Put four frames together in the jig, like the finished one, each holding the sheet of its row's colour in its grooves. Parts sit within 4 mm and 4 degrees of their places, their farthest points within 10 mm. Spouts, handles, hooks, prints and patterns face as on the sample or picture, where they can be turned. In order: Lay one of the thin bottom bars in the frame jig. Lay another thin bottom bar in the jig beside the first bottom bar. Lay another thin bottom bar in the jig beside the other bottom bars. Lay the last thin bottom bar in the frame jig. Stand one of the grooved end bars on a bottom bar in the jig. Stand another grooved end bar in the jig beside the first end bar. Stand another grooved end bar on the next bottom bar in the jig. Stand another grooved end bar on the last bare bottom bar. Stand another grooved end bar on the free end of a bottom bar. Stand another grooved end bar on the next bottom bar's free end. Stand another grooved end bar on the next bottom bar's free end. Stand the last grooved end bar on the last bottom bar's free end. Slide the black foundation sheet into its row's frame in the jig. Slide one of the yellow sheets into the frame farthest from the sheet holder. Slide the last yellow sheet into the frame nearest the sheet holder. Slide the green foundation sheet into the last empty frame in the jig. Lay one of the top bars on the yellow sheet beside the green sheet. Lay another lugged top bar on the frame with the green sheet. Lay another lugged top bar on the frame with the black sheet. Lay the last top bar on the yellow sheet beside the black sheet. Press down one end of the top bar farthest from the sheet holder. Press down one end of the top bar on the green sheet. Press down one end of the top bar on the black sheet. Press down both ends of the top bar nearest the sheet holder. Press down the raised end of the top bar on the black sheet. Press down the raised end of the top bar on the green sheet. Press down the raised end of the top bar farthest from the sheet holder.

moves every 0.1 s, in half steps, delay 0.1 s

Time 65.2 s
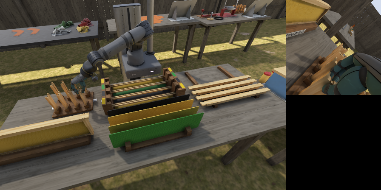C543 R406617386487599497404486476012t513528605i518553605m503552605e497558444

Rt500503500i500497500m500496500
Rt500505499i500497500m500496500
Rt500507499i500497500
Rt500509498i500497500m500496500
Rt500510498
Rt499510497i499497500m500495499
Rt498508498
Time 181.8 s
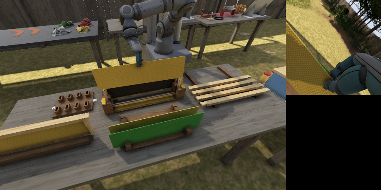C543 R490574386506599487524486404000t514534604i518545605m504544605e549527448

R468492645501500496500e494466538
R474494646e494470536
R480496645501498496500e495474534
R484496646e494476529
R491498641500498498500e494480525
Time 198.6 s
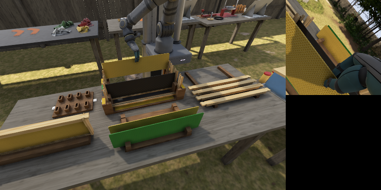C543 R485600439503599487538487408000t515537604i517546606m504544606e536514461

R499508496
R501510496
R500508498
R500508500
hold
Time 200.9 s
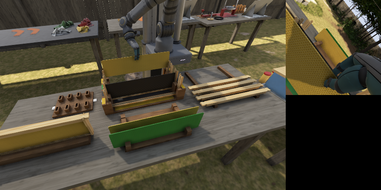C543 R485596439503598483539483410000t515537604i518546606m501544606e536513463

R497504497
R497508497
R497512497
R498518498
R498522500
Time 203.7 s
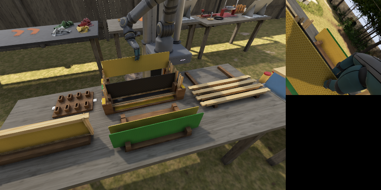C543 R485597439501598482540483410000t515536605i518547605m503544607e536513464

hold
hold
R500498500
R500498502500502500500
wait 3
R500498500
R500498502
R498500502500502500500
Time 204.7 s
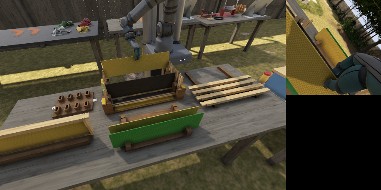C543 R485596439501598482539483410000t514536605i518547605m503544607e537513464

R498502502
R498506500
R498506500
R498508500
R498510500
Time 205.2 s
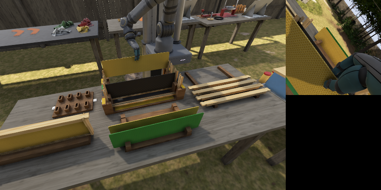C543 R485597440501598482539483409000t514536605i518547605m503544607e536513464

R498512500
R498512500
hold
hold
hold
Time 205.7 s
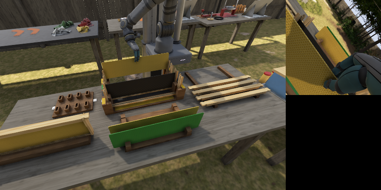C543 R484599440501598482539483409000t514536605i518547605m503544607e534513464

hold
R500502500
R500506498
R500512498
R501514496
R501514496
R499514496502500500500
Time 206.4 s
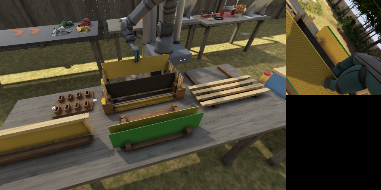C543 R484601440501598482539483409000t514536605i518547605m503544607e533513464

R498514498
R500516498
R500516498
R500516498
R500514498502500500500
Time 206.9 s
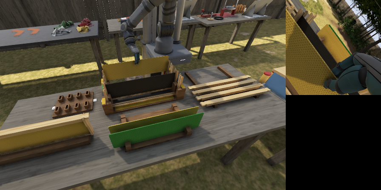C543 R484604439501598483539484409000t514536605i518547605m503544607e532514462

R500514498
R501514496
R501514496
R500516498
R500516498
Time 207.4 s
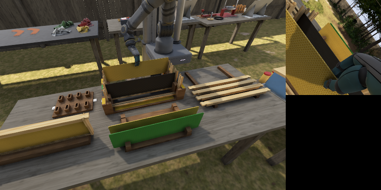C543 R484607439501599483539484409000t514536605i518547605m503544607e530515460

R500516498502500500500
R500514498
R500514498
R500514498
R498514498
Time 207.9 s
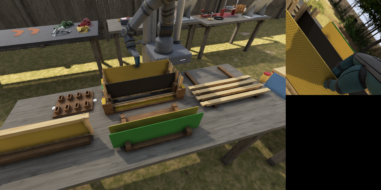C543 R484610439501599484539485409000t514536605i518547605m503544607e529516458

R501514496
R500514498502500502500
R500514498
R500516498
R500516498
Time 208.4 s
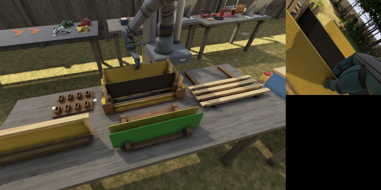C543 R484613439500599485539486409000t514536605i518547605m503544607e528518457

R500516498
R500512500
R500508500
hold
hold
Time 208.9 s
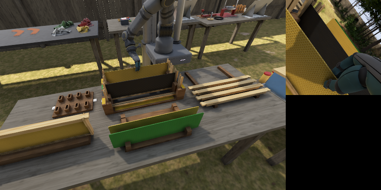C543 R484616439500599485539486409000t514536605i518547605m503544607e526519455

hold
Rt500507498i500495498m500496498
Rt500502500i500499500m500499500
Rt500499500i500501500m500501500
Rt499499500i500502500m500502500
Rt499498499m500502499
Rt500497500i500503500m500503500
Rt499492499i500506499m500508499
Rt499488500i499511500m500512499
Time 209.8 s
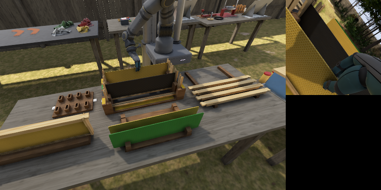C543 R484616439500599485539486409003t514533605i519549605m503547607e526519455

Ri499509500m500509499
Rt499493500i499504500
hold
hold
hold
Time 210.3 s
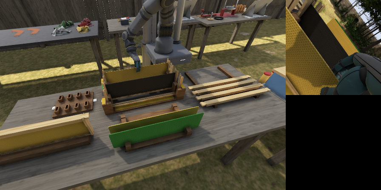C543 R484616439500599485539486409024t513522604i517558605m503558606e526519455

hold
R498494498e505502497
R498476498
R500452492500500498500
R499422477500502498500e545466545
R498414452500504498500e554468545
R498436416502506498500e545486518
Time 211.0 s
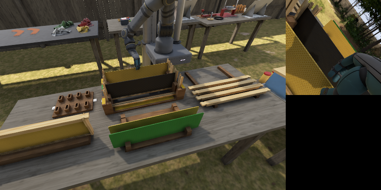C543 R484610438500599485539486409024t513521604i517558605m503558606e530517458

R500470381502506498500e530508486
R502496359500506498500e519526461
R508510350500506498500e515536450
R513514349500506498500e514540448
R519516349500506498500e515542450
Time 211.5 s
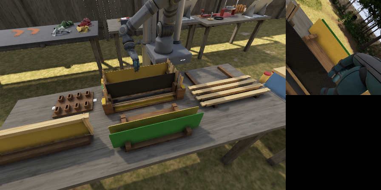C543 R484603417501599487535487407024t513521604i517558605m503558606e536518456

R525516350498506498500e515546452
R531516349498506498500e514548454
R537516350498506498500e516548454
R543516354500506498500e514550456
R548516355500506498500e513552458
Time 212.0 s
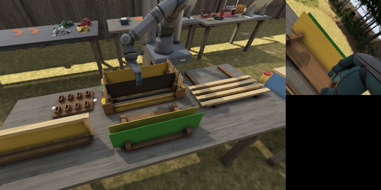C543 R489606387502599487531488406024t513521604i517558605m503558606e539527447

R554516358500508498500e513556460
R560516360e511560461
R565516365498506498500e508562463
R568516370498506498500e504566464
R565516383498506498500
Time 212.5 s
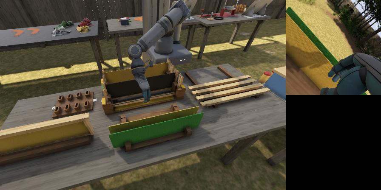C543 R499609359502599489527488405024t513521604i517558605m503558606e542538438

R553518407
R539516435
R520512464
R508506483500502500500
hold
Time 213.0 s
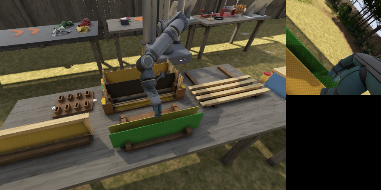C543 R509612342503599488525488404024t513521604i517558605m503558606e541548434

hold
hold
R500516500t500501500m500498499
R500530502t500505500i500496500m500494499
R500542502
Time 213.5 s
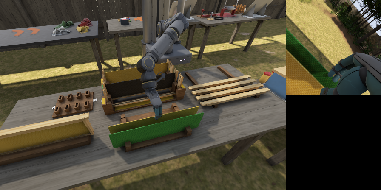C543 R509613341503599489524488404024t513522604i517558605m503557605e541548433

R500544502t500505500i500496500
R498532500t500504500i500496500m500496500
Rt500504500i500496500m500496500
Rt500504500i500496500m500496500
Rt500504500i500496500m500496500
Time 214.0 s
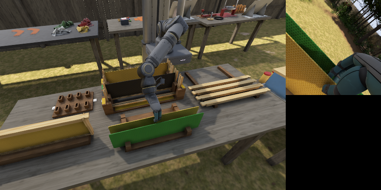C543 R509620341503599489524488404010t513528604i517552605m503550605e540551432

Rt500504500i500496500m500496500
Rt500504500i500496500m500496500
Rt500504500i500495500m500496500
Rt499502500i500495500m501498500
Rt499500500i500495500m501500500
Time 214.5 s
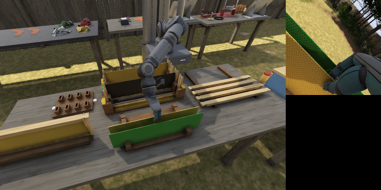C543 R509620341503599489524488404000t513532605i517546605m503545605e540551432

Rt500505498i500499499m501499499
Ri500499499
Ri500499498
hold
hold
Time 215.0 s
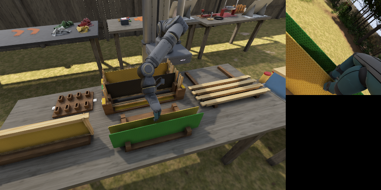C543 R509620341503599489524488404000t513533605i518544606m504545605e540551432

Rt501504499
Rm500498499
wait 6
R502498502
hold
hold
hold
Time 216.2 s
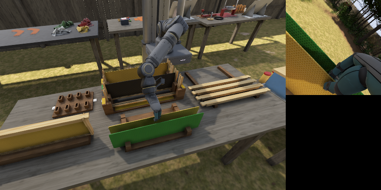C543 R509620341503599489524488404000t513533605i518545605m504545605e540551432

hold
R498482500
R498462500
R498428502e508472510
R498402510e511458517
R493384533498500498500e516438528
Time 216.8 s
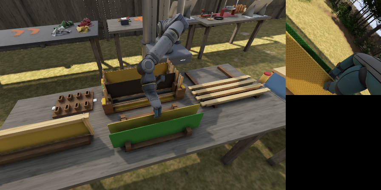C543 R509613341503599488524488404000t513533605i518545605m504545605e541549433

R485380560
R474386589499500496500
R470394606499500496500
R468404618e513408570
R467412624501500494500t500504499e510414576
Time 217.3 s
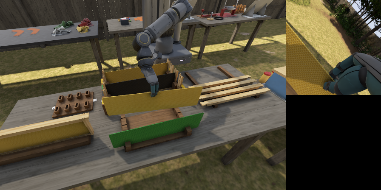C543 R505591355504599487524486404000t514533605i518546605m504545605e544534441

R466418628t499504499e505420581
R465422632501500494500e498426585
R465432632e492432590
R466444626501500496500e489442588
R473474603e489458567
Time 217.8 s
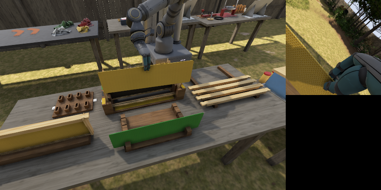C543 R499575380507599486523485404000t513533605i518546605m504545605e545518458

R480500571
R489512539
hold
hold
hold
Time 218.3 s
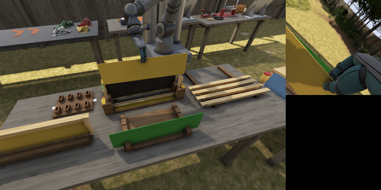C543 R496574392508599487523485404000t513533605i518546605m504545605e544512467

hold
hold
hold
hold
R498504500502496498500
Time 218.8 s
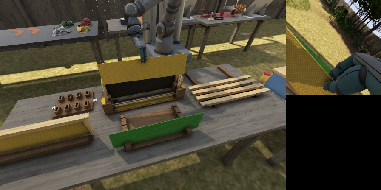C543 R496574392508599487523486404000t513533605i518546605m504545605e544512467

R498510500504492499500
R496516499504490499500
R498518498506488501500
R498518498506488501500
R498518498506488501500
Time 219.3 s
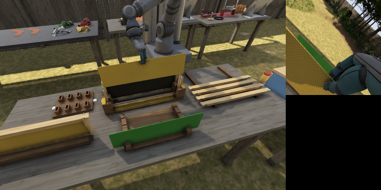C543 R495577392509599490528488405000t513533605i518546605m504545605e543513464

R498526500
R498536500
R496532499
R494522499
R494522499
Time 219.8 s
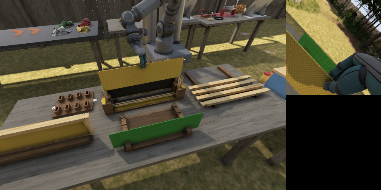C543 R495582392509599493532490406000t513533605i518546605m504545605e541515460

R498528500
R504530501499500504500
R508524502499500506500
R508514502
R506506499
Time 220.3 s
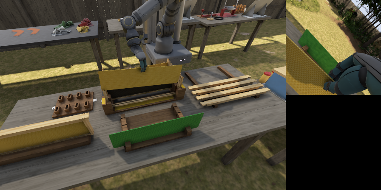C543 R495588392507599492533490406000t513533605i518546605m504545605e541516459

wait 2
R500500500
hold
R500492500
R502478500
R500466500500500498500e505496507
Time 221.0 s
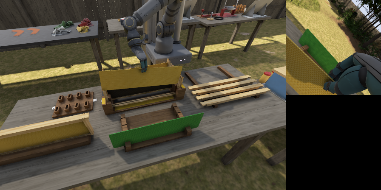C543 R496588392506599492533490406000t513533605i518546605m504545605e542516460

R498460500501500496500
R496458499
R498454498501500496500
R500458498
R500470498
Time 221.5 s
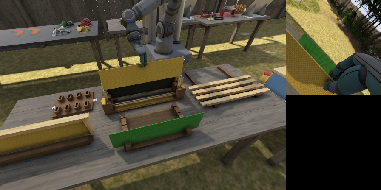C543 R496580392508599493532490406000t513533605i518546605m504545605e542515461

hold
hold
hold
hold
hold
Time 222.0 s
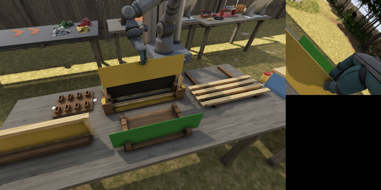C543 R496577392509599493532490406000t513533605i518546605m504545605e542514462

hold
hold
R500502500502500498500
R500502500503500497500
R498504500
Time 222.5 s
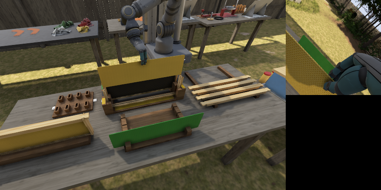C543 R496577392509599493532490406000t513533605i518546605m504545605e542514462

R498504498503500495500
R498506498503500495500
R498508498503500495500
R500520500
R500530500
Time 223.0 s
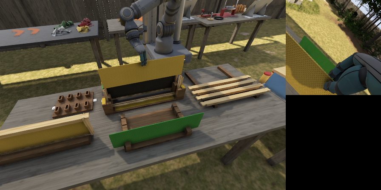C543 R496579392513599495532491406000t513533605i518546605m504545605e541515460

R496530499
R497522497
R494522499
R498528500
R504530501500500502500
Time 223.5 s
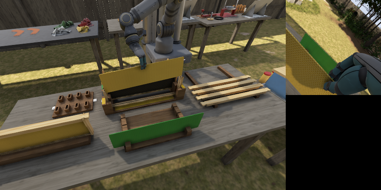C543 R495584392513599495532491406000t513533605i518546605m504545605e540516458

R508526502499500504500
R508516502499500506500
hold
hold
hold
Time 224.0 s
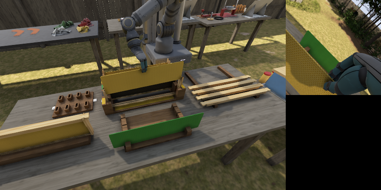C543 R496588392511599495532492406000t513533605i518546605m504545605e541517458

R500498500
Re505504497
hold
hold
hold
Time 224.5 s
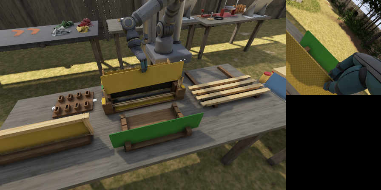C543 R496588392510599495532492406000t513533605i518546605m504545605e541517458

hold
R502514500
R502530500500500502500
R504552501
R502566498499500504500
R502580498
